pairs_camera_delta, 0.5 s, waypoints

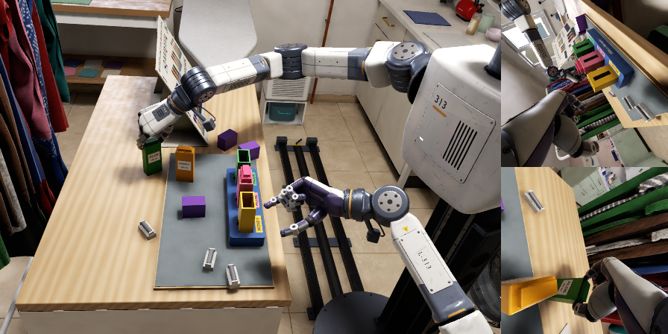R -273 -67 1152, -36 46 81, -77 34 -53, 27, tips 15 18 124, 16 76 125, 6 44 66, -9 40 58, -21 40 53. L 57 104 865, -90 41 -12, 37 60 -71, 44, tips 14 -6 124, 15 -87 125, 6 -43 74, -10 -40 66, -21 -39 59. Base. Camera 796, 9 -78 -62

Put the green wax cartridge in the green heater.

R: position x=+23 y=-62 z=-56 rotation rx=+0.5 ry=-3.9 rz=-3.1 grip=-15 thumb thumb_x=+1 thumb_y=+19 thumb_z=-3 index index_x=+2 index_y=-18 index_z=-3 middle middle_x=+0 middle_y=+1 middle_z=-3 ring ring_x=-1 ring_y=+1 ring_z=-2 little little_x=+0 little_y=+1 little_z=-2 | L: position x=+0 y=+0 z=+0 grip=-1 thumb thumb_x=+0 thumb_y=+0 thumb_z=+0 index index_x=+0 index_y=+0 index_z=+0 middle middle_x=+0 middle_y=-1 middle_z=+0 ring ring_x=+0 ring_y=+0 ring_z=+0 little little_x=+0 little_y=+0 little_z=+0 | base forward=+0 left=+0 turn_left=+0.0
